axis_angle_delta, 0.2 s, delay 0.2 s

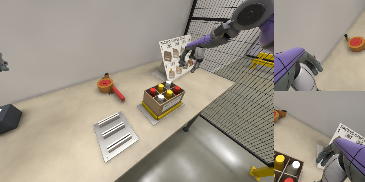R 537 -292 227, 1 0 -100, 97 24 1, 47, tips 15 16 125, 24 78 126, 7 77 126, -10 41 65. L 460 369 292, 0 0 -100, -100 -3 0, 47, tips 15 -16 124, 23 -78 126, 6 -77 126, -10 -40 66. Base. Head -7 41. Camera 182 -11 419, 75 -10 -66, -13 -99 0

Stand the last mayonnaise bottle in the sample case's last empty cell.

right position: -0.6 -1.3 1.5; rotation: -0.36 0.91 -0.22 0.2; gripper: 4.7; thumb: 0.0 0.0 0.0; index: 0.0 0.0 0.0; middle: 0.0 0.0 0.0; ring: 0.0 0.0 0.1
left position: 0.0 0.0 0.0; gripper: 4.7; thumb: 0.0 0.0 0.0; middle: 0.0 0.1 0.0; ring: 0.0 0.0 0.0
base: 0.0 0.0 0.0
